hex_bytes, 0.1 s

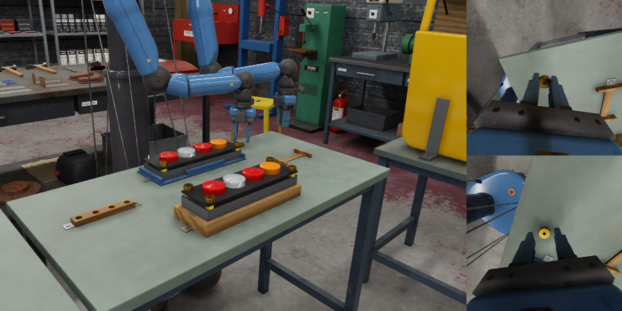R 48 492 1493, -1 100 0, 98 1 -19, 40. L 222 459 1608, 0 100 0, 35 0 -94, 22. Base. Camera 525, 1 35 94, 100 -3 0

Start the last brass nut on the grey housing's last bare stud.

80280283F80080080093E800800800800800800D3B800800800
